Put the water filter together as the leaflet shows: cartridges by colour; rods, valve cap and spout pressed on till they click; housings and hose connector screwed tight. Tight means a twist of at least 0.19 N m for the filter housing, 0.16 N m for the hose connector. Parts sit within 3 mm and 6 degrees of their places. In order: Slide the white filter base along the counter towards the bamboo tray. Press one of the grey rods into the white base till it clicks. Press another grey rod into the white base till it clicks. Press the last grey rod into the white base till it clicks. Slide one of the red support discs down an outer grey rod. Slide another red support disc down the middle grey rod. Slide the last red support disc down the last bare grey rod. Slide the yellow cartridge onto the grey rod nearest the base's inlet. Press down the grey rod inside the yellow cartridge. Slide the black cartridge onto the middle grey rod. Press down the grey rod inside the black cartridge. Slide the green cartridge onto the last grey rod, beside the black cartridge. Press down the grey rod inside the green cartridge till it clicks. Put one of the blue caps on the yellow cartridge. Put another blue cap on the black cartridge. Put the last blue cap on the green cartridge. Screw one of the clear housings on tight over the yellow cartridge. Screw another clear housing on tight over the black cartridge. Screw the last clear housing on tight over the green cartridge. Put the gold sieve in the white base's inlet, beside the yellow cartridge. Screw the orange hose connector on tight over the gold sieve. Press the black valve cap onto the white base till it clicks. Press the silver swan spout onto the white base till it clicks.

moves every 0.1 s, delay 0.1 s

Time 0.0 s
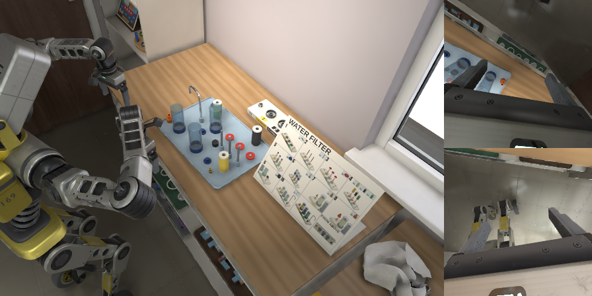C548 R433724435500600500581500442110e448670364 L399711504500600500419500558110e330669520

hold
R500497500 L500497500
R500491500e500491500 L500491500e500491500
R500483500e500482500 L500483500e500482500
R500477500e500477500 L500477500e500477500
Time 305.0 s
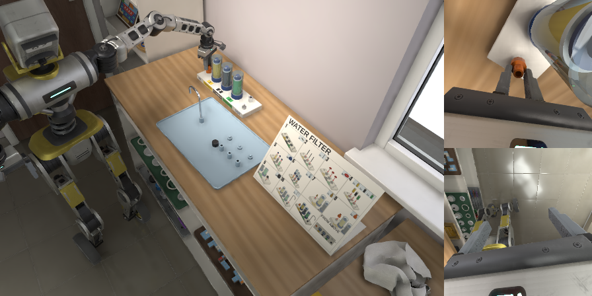C548 R348706397500600500433500426110e276653391 L482763632500600500457500410024e428680594

L499500500500495500500
L500500501500521500500
L500500501500542500500
L500500502500551500500
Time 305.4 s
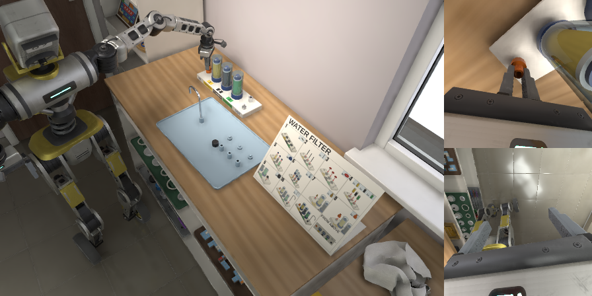C548 R348706397500600500433500426110e276653391 L482763632500600500468500405016e428681594

L501500501500552500500
L501500501500551500500
L501500501500551500500
L501500500500551500500
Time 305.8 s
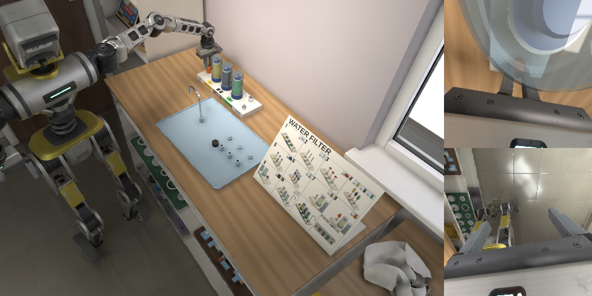C548 R348706397500600500433500426110e276653391 L483764633500600500412500453015e428682594

L501500500500548500500e499505500
L500500500500530500500
L500500500500511500500
hold
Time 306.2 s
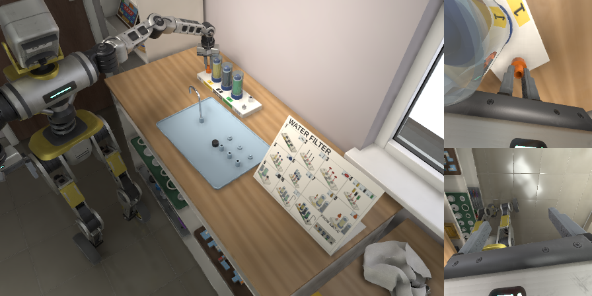C548 R348706397500600500433500426110e276653391 L483764633500600500401500515015e428683594

hold
L499500500500501500510
L499500500500499500508
L499500500500480500500
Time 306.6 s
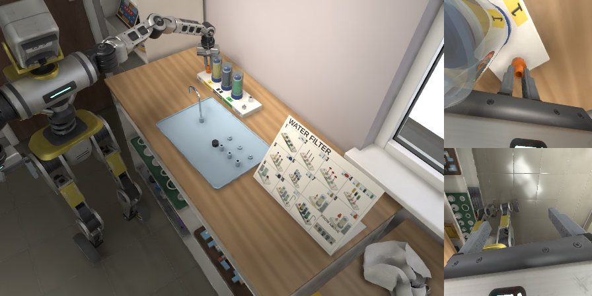C548 R348706397500600500433500426110e276653391 L483764633500600500402500518017e428683594

L499500500500459500500
L499500499500449500500
L499500499500447500500
L498499499500447500500e498497501
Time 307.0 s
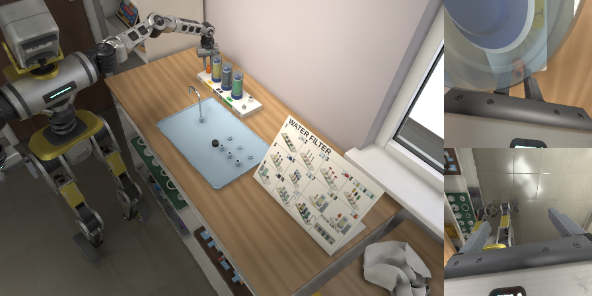C548 R348706397500600500433500426110e276653391 L483764633500600500405500468023e428682594

L499500499500447500500
L499500499500447500500
L499500499500451500484
L500500499500470500500
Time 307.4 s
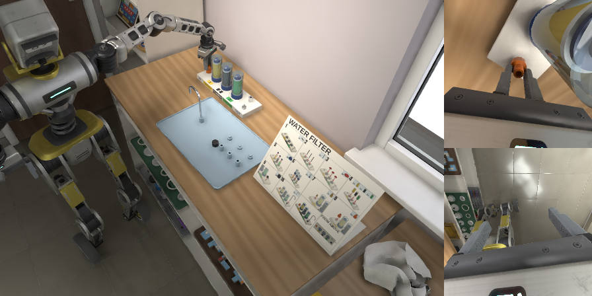C548 R348706397500600500433500426110e276653391 L482764632500600500456500410023e428681594

L500500500500494500500
L500500501500522500500
L500500501500542500500e498504503
L501500501500550500500
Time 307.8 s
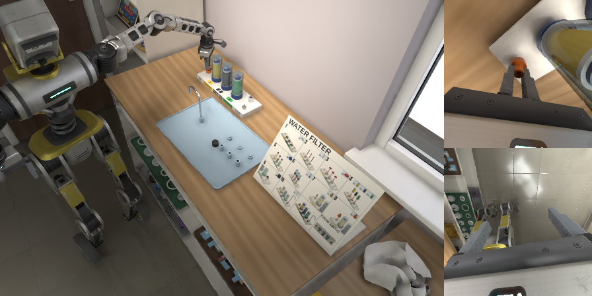C548 R348706397500600500433500426110e276653391 L482764632500600500468500405015e428680594

L501500501500551500500
L501500501500551500500
L501500500500551500500
L501500500500552500500
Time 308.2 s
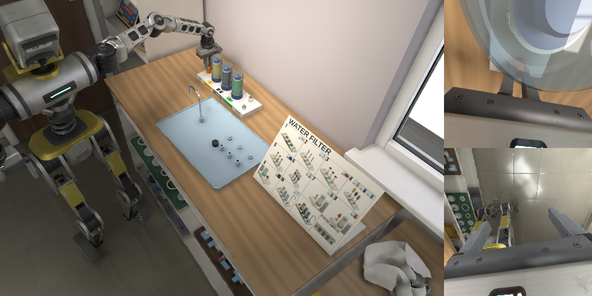C548 R348706397500600500433500426110e276653391 L483764633500600500412500453015e428682594

L501500500500549500510
L501500499500532500509
L500500499499509500500e499504500
L499500499499481500500
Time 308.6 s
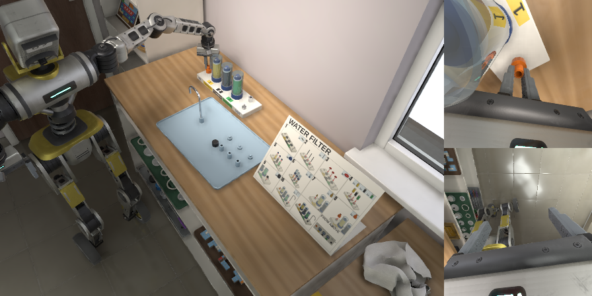C548 R348706397500600500433500426110e276653391 L483764633500600500401500517015e428683594

L498500500500458500500
L498500500501449500500
L498500500500447500500
L498500499500447500500
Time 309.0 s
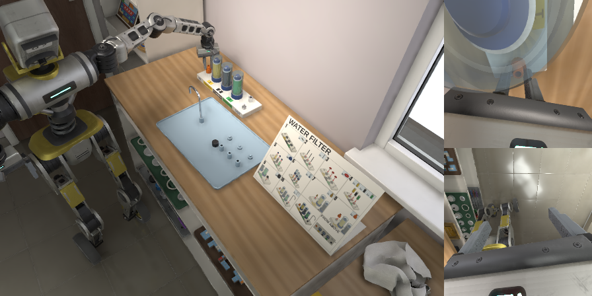C548 R348706397500600500433500426110e276653391 L483764633500600500405500468024e428682594

L499500499500447500500e498497501
L499500499500447500500
L500500498500451500483
L500500498500470500500
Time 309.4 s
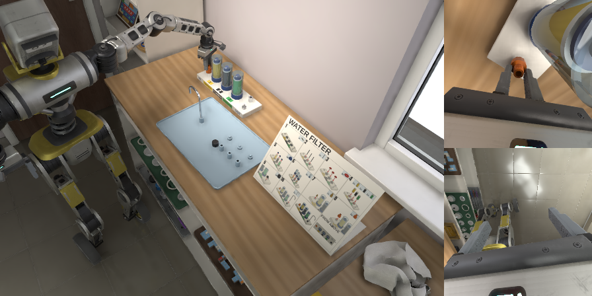C548 R348706397500600500433500426110e276653391 L482764633500600500456500410024e427681595

L500500500500494500500
L500500501500522500500
L501500501500542500500
L501500501500550500500
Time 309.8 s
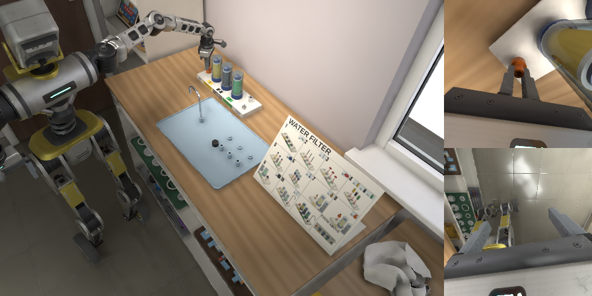C548 R348706397500600500433500426110e276653391 L482764632500600500468500405015e428680594

L501500501500551500500e499505502
L501500501500551500500
L501500500500552500500
L501500500500552500500
